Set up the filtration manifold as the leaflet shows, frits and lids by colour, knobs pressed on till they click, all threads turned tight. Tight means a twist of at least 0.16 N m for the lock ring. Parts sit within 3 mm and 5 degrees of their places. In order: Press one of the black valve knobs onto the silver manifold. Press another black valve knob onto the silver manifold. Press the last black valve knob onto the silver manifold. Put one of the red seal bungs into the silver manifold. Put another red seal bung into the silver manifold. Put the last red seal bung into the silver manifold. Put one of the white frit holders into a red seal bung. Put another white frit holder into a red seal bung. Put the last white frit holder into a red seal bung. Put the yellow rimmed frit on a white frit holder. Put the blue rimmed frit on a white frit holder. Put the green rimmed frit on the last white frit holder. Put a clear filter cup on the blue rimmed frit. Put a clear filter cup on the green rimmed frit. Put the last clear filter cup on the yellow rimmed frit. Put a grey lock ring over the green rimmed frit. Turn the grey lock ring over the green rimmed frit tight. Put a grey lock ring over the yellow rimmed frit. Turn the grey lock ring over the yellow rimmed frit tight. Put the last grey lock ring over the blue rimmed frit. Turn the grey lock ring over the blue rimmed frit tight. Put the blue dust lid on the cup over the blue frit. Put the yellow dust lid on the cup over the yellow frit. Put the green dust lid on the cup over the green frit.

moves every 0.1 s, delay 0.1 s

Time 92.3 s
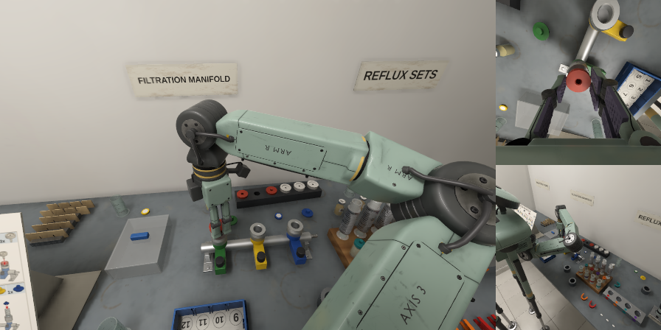C534 R482593326500600500549500413039e565546294

R500512500
R500511500
R500506500
hold
hold
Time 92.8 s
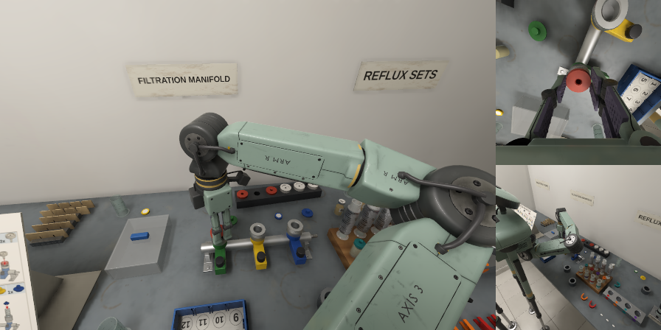C533 R482598326500600500549500413039e566548295

R500502500500500500511
hold
hold
hold
hold
hold
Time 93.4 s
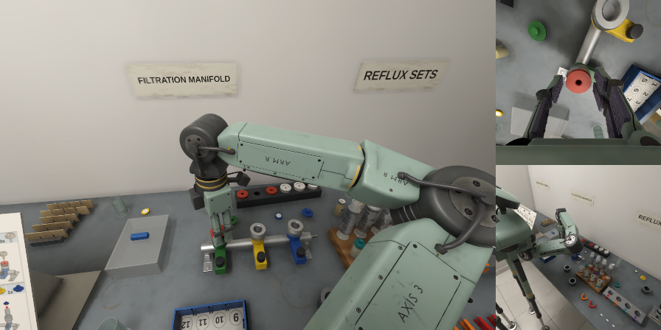C533 R482598326500600500549500413050e566548295

R500495500
R500486500
R501482504500500500507
R503487511e497499503
R506496522e497505507
R509503534e496508510
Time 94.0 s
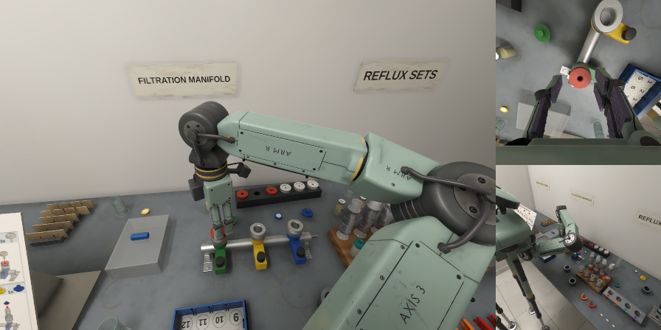C533 R483593328500600500549500413056e565547295

R511509543e495509512
R512512549e494511515
R513514552
R514515552
R513515552
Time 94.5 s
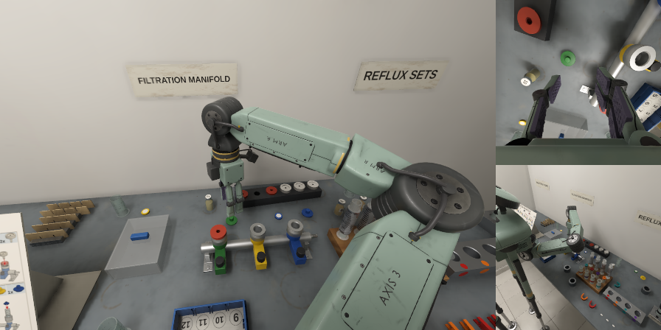C534 R488597350500600499549499413057e562552301

R512514549
R511513543
R509511535
R506507524
R503504515
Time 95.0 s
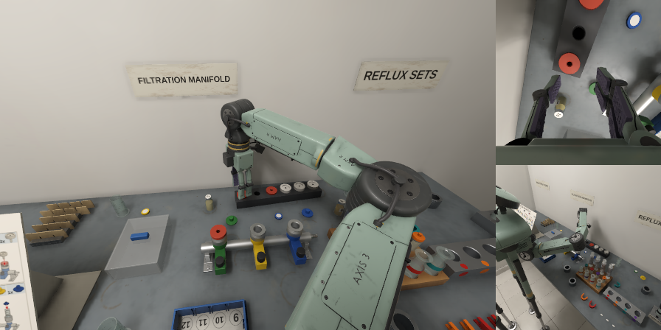C534 R494604373500600499549499413057e557557310

R502502507
hold
hold
R500500500
hold
R500506500
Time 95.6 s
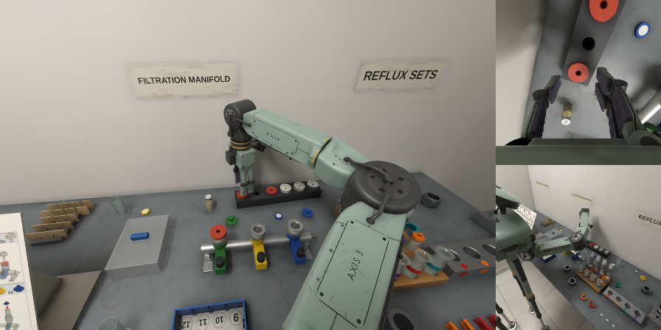C533 R495605377500600500549500413057e555557311

R500515501
R500520501500500500493
R500518501
R500513500
hold
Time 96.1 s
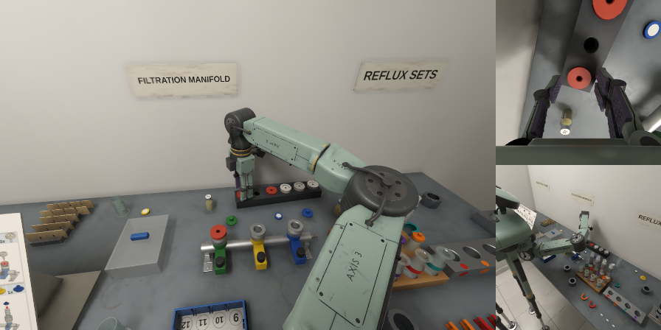C534 R495612377500600500549500413052e556560311

hold
hold
R500500500500500500481
hold
hold
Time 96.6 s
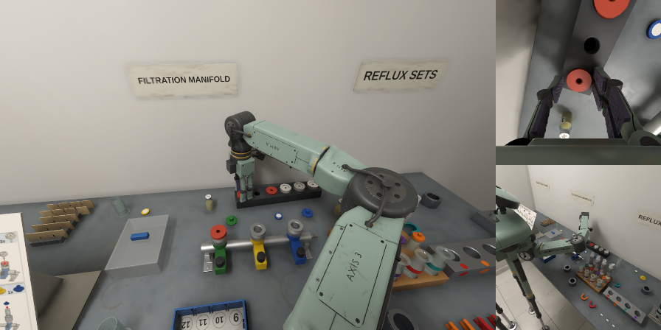C534 R495613377500600500549500413045e556561311

hold
hold
hold
hold
hold
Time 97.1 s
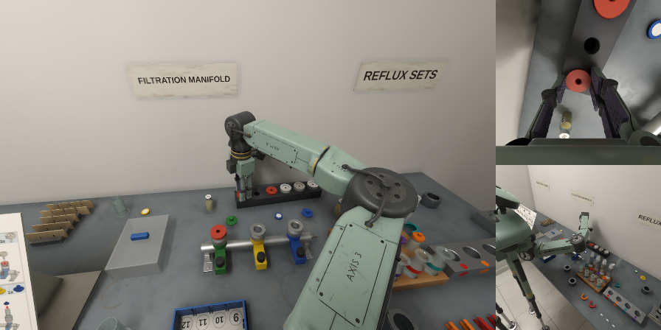C534 R495613377500600500549500413039e556561311

R500489500
R500478499e498493499
R501472495
R503473488
R507473475
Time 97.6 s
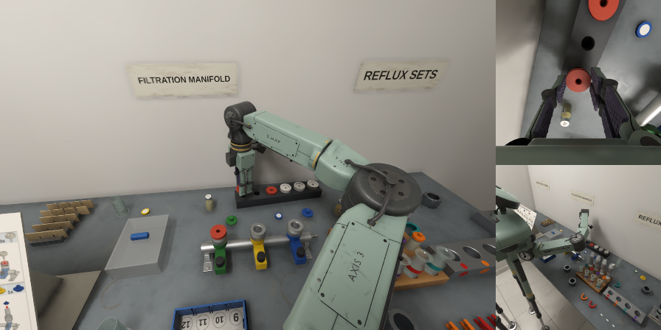C534 R495605376500600500549500413039e556559311

R509475462
R512477452
R512478448
R513480447e523493465
R512481447e521495465
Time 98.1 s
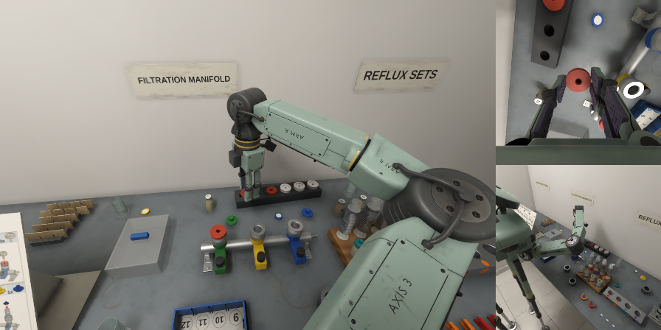C534 R501592354500600501549501413039e566551297

R512485448499500500500e520497465
R511488453e517498468
R509496462
R506503474
R503508487
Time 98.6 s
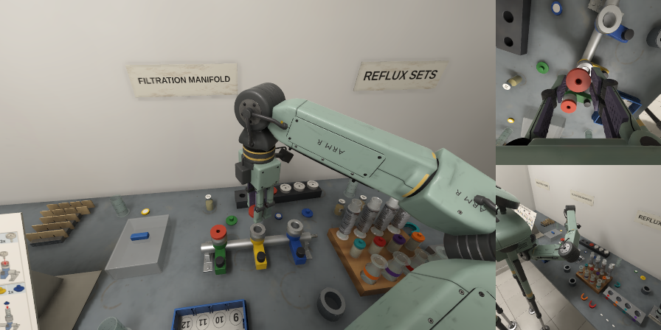C533 R506587331500600501549501413039e576550280

R501507496
R500505500
R500502500
hold
hold
hold
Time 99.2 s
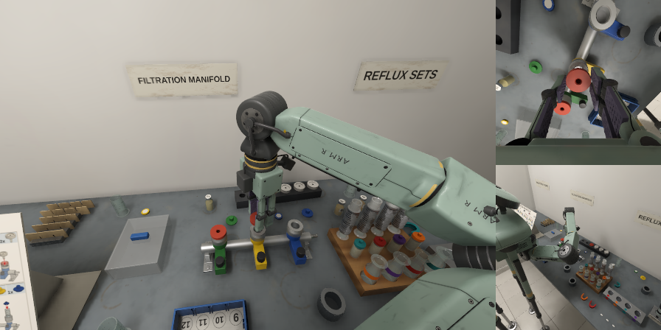C533 R507589329500600500549500413039e577551277

R500508501
R501516501
R501519500
R500515500
R500512500
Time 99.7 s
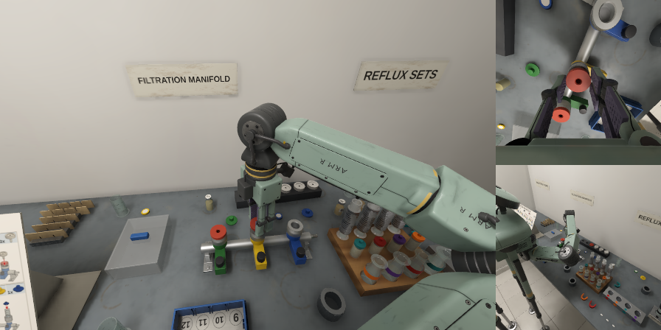C534 R507595329500600500549500413039e578554277

R500511500
R500506500
R500502500
hold
R500502500
R500502500500500500511
hold
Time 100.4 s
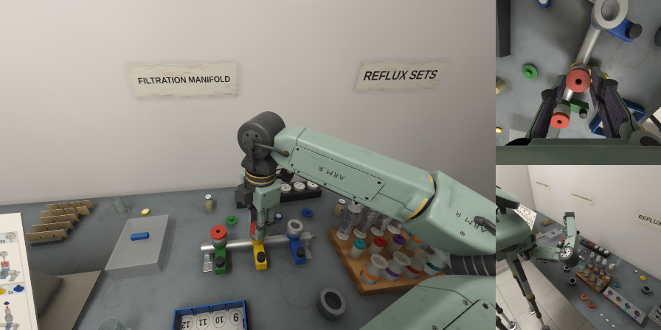C533 R507598329500600500549500413039e579555277

hold
hold
R500498500
R500490500
R500483501500500500507
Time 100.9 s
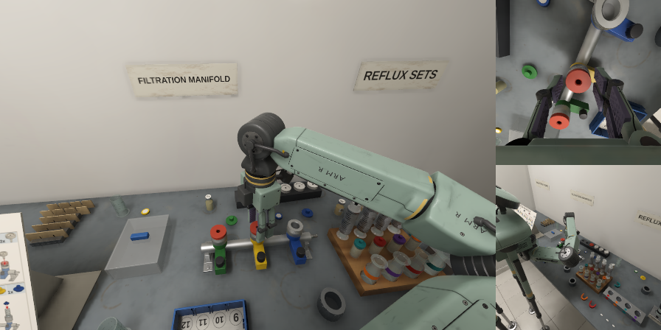C533 R507598329500600500549500413050e579555277

R502484508500501500500
R505491517
R509500530500502500500e495503514
R511506540500503500500e493506519
R514511548500504500500e491506522
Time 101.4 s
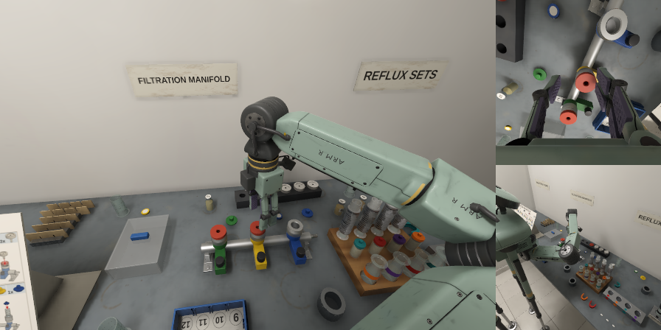C533 R509593336500600500548500412057e577553280

R515513553500504499500e490507524
R515514554501504499500
R515515554501504500500
R515515551501504500500
R514514549501503500500
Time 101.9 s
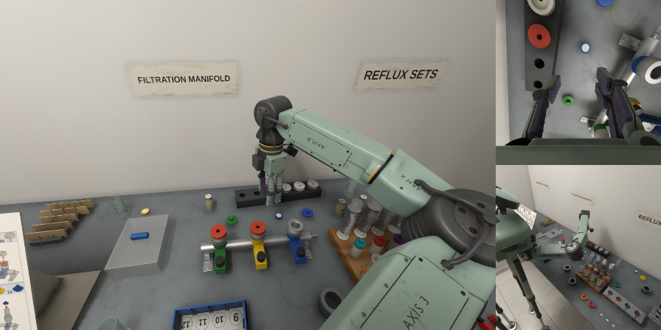C534 R516599362500600499542499409057e571557293

R511512540502503499500
R509509531
R506506520
R503503512501500500500
hold
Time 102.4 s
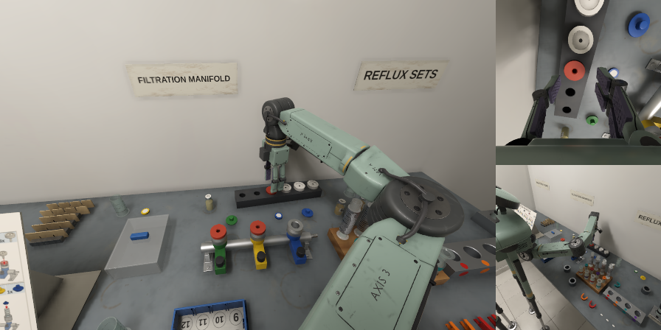C534 R522604381500600500538500407057e564560303

hold
hold
R501510501
R501519501500500500493
R500521501
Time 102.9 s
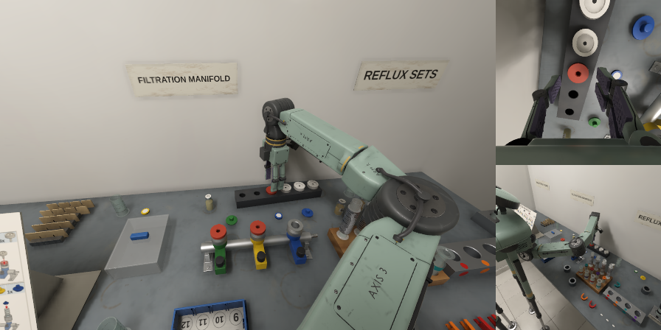C533 R522606382500600501538500408057e564560304

R500515500
R500509500
hold
hold
R500499500500500500481
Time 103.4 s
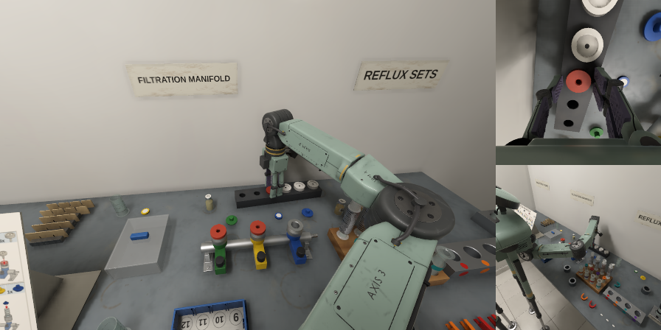C534 R522613382500600500538500408050e565564304

hold
hold
hold
hold
hold
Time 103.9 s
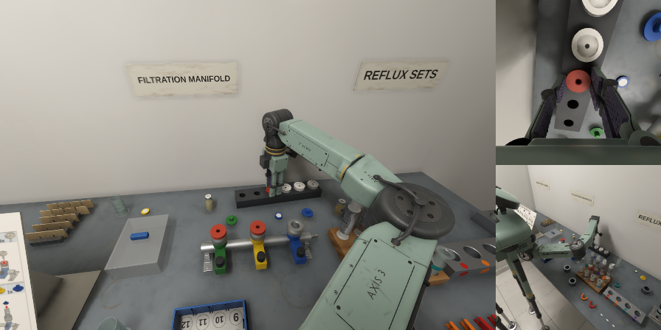C534 R522613382500600500538500408039e565564304

hold
hold
R500491500
R500481499
R500474497
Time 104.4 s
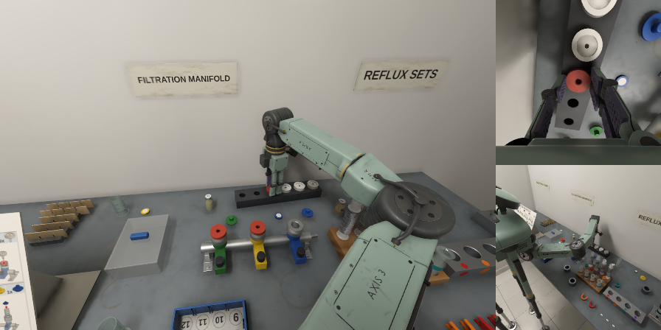C534 R522611382500600500538500407039e565563304

R501474493
R504476482e508492487
R506478470
R507479460
R508480455
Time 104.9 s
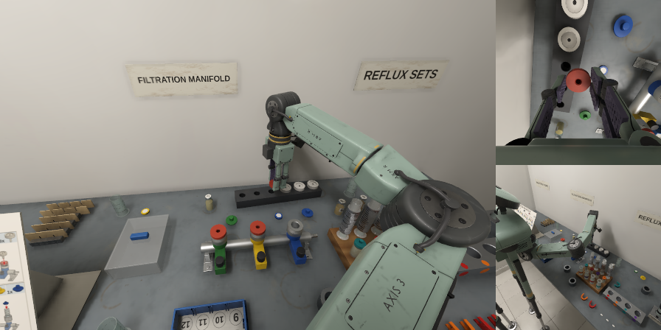C534 R524598373500600501538501408039e567558298

R509481452
R509482451
R510483450
R509485450
R509488454
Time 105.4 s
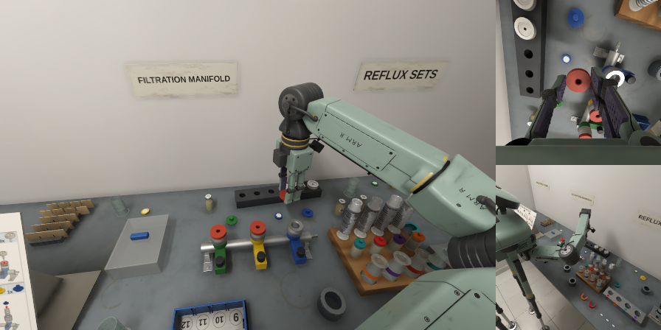C534 R529589348501600501538501407039e577553279

R508492461e509496465
R506499471e505492469
R503506481e502493478
R501508491
R500506498
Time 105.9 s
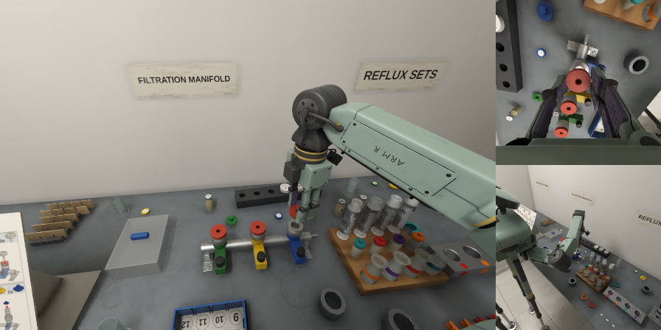C533 R531587332500600500538500407039e581550261

R500504500
hold
hold
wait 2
R501508500
R501516500
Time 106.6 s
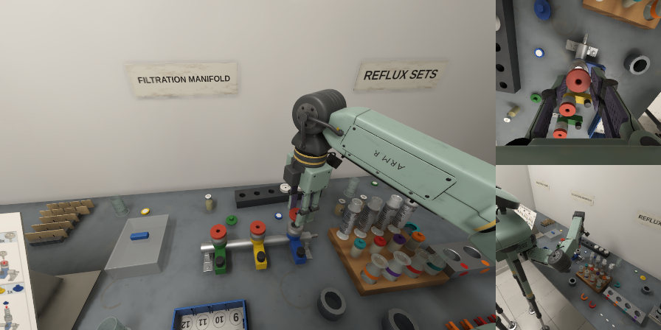C534 R531589332500600500538500408039e582551261

R501518500
R500515500
R500512500
R500510500
R500507500
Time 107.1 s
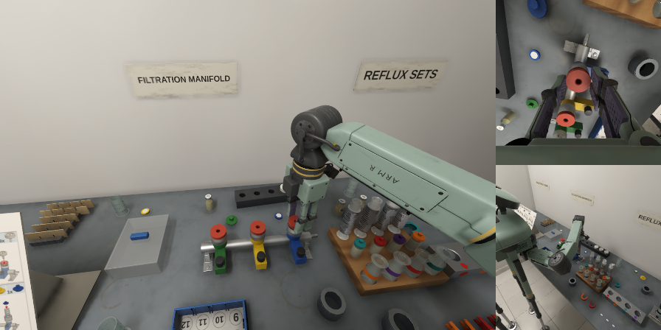C533 R532596332500600500538500408039e583554260

hold
hold
R500502500500500500510
hold
hold
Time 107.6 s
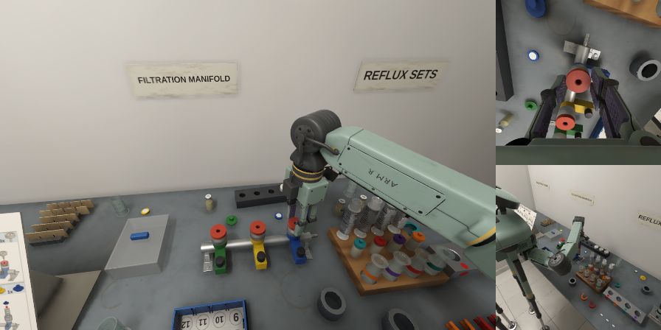C533 R532598332500600500538500407043e583555260

hold
R500495500
R500486500
R502482504500500500507
R505486511
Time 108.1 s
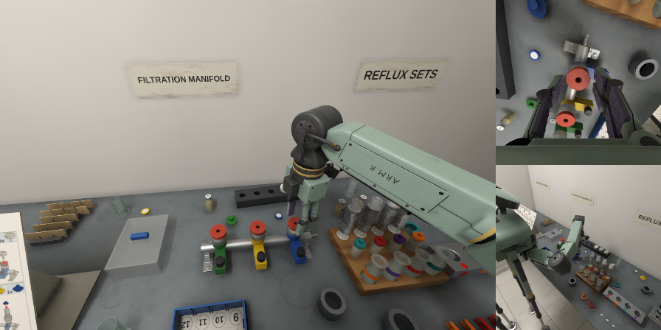C534 R532595332500600500538500407049e583554260

R511494521
R517501531
R521506540
R523509545
R524510547
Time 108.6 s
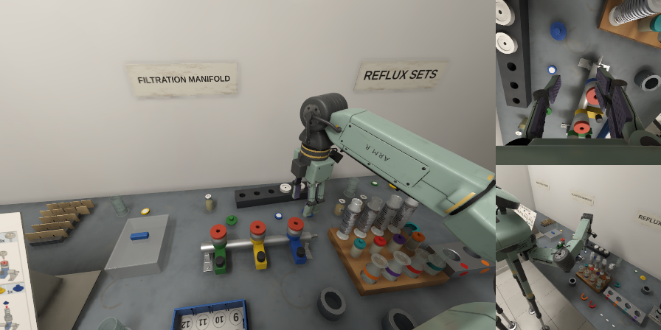C533 R539594347500600499538500407056e581553268

R526511549
R526512549
R525513548
R525513548
R524512545
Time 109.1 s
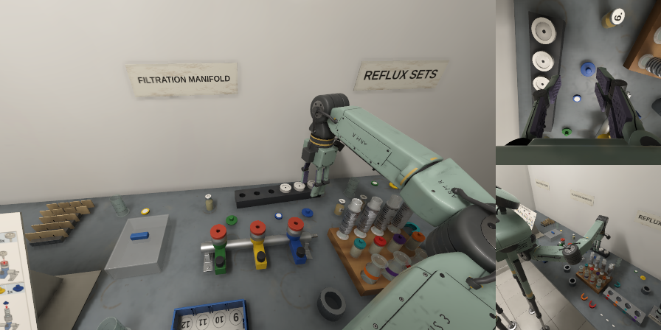C534 R552599371500600499538499407056e576556285

R521510541
R516508532
R512506522
R508503513
R504502507
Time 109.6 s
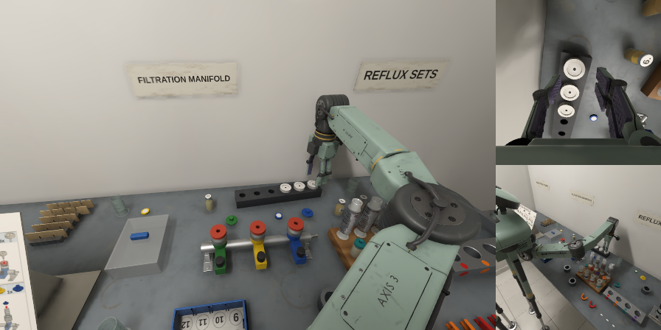C534 R561604388500600499538500407056e568560299

R501501503
hold
hold
R500510501
R500520503500500501493
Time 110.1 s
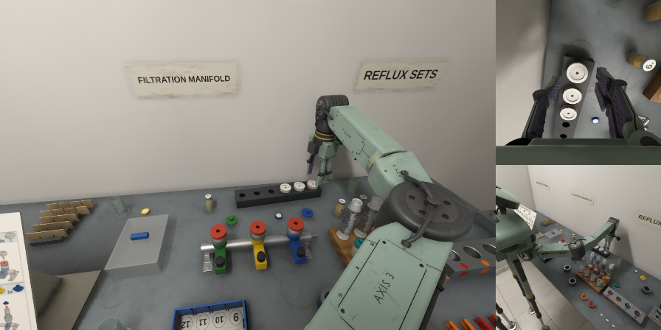C533 R562604389500600500538500407056e567560301

R500523503
R500518501500500500500
R500509499
hold
hold
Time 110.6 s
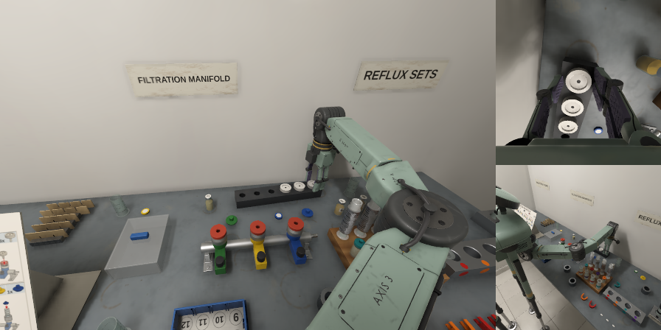C534 R562613390500600500538500407049e568564301

R500500500500500500482
hold
hold
hold
hold
hold
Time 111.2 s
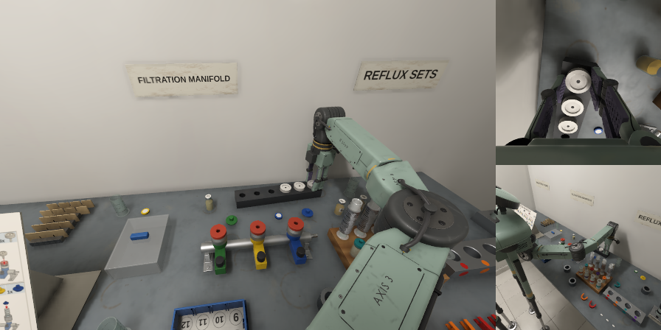C534 R562613390500600500538500407039e568564301

hold
hold
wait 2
R500489500
R500478500
R499471499
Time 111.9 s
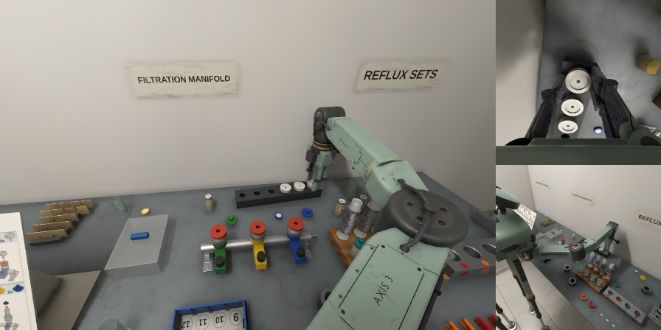C534 R562611390500600500538500407039e568564301

R497471496
R493474487e504490491
R488478476
R482480465
R478480457
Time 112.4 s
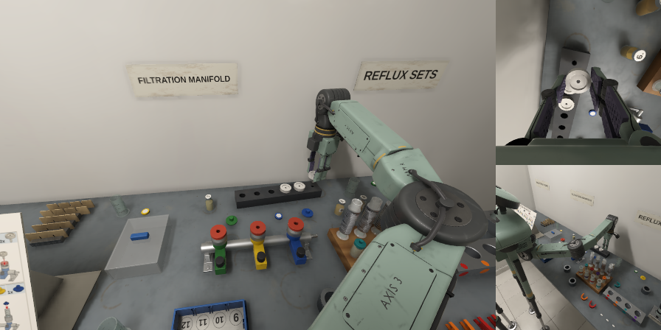C534 R559598385500600500538500407039e569558297

R475481452
R475483453
R475484452
R475484451
R474485450
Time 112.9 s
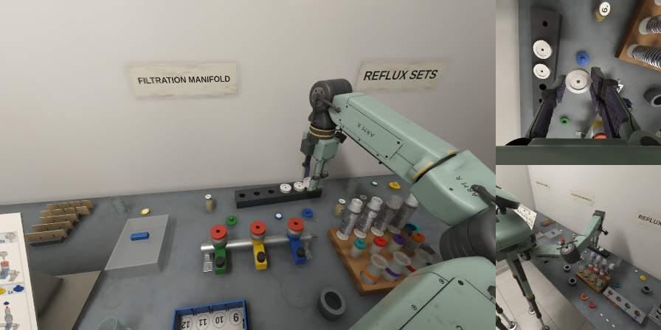C534 R547589362501600501538501407039e576552279

R474486452
R476489454
R479493459e505498477
R483499468
R488505479
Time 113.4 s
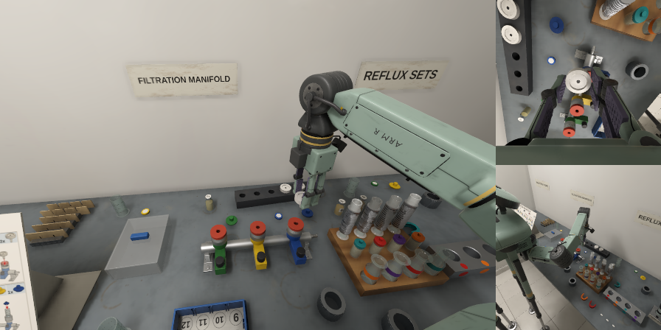C533 R534582338501600501538501407039e580547264

R494507489
R498507496
hold
R500502500
R500501500
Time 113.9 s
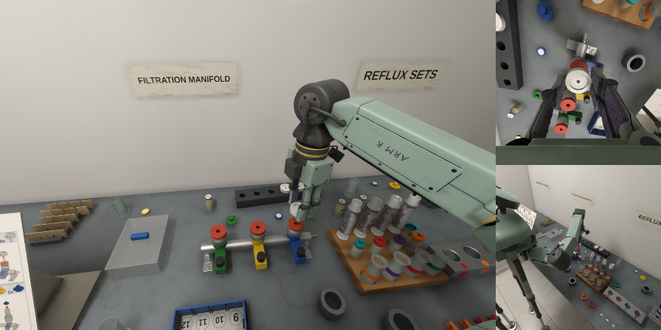C534 R531585332500600500538500407039e581549261

hold
hold
hold
R500509500
R501518500
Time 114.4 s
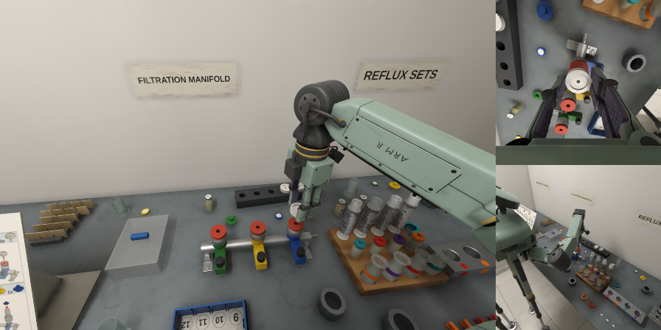C534 R531585332500600500538500407039e581549261

R501522500
R500518500
R500515500
R500511500
R500507500
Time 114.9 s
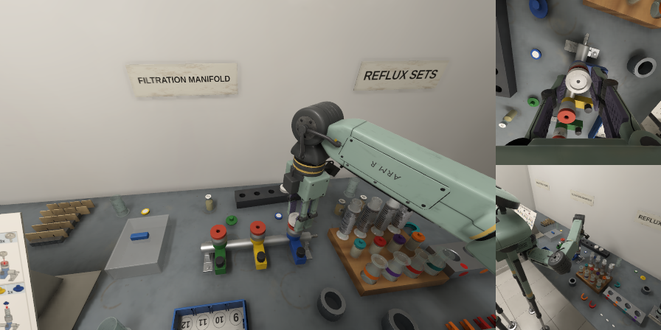C534 R532595332500600500538500407039e583553260

hold
hold
R500501500500500500510
hold
hold
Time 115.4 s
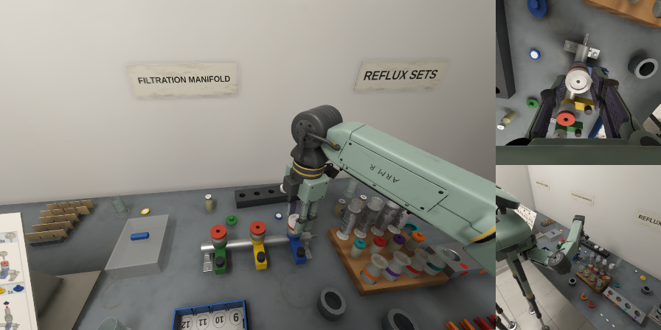C533 R532596332500600500538500407043e583553260

hold
R500495500
R500487500
R501482503501500500507
R502485508
